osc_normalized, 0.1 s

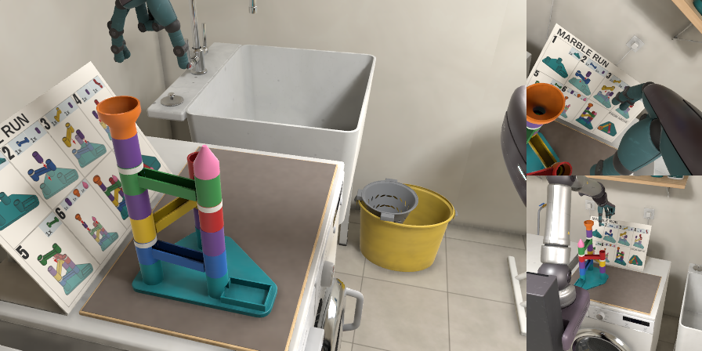R 671 -15 1234, 0 0 -100, 98 -17 0, 89, tips 15 -5 124, 24 99 126, 6 99 125, -10 40 65, -22 39 59. Base. Camera 376 647 1505, 16 -81 -57, -98 -18 -2

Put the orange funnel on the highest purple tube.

[-0.003, -0.015, -0.003, 0.000, 0.000, 0.000, -0.85, 0.000, 0.000, 0.000, 0.000, 0.000, 0.000, 0.000, 0.000, 0.000, 0.000, 0.000, 0.000, 0.000, 0.000, 0.000, 0.000, 0.000, 0.000]
